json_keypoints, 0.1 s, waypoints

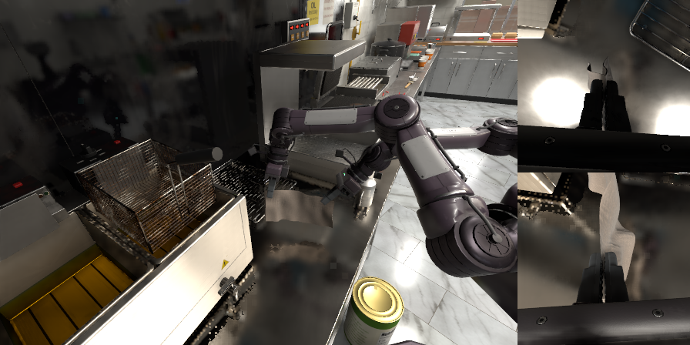R 446 327 164, 8 69 -72, 90 -36 -24, 3. L 518 500 172, -16 25 -96, 90 -36 -24, 3. Camera -156 626 720, 83 -11 -55, -18 -98 -7
{"right": {"points": [435.6, 244.8, 250.5, 435.4, 331.6, 166.8, 455.9, 323.4, 161.3]}, "left": {"points": [536.6, 471.0, 287.1, 528.1, 496.3, 169.5, 507.6, 504.6, 175.0]}}

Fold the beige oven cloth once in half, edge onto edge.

{"right": {"points": [435.5, 244.7, 251.8, 434.0, 331.2, 167.7, 456.6, 322.1, 161.7]}, "left": {"points": [536.7, 470.0, 286.3, 527.0, 495.8, 169.0, 508.9, 503.1, 173.9]}}
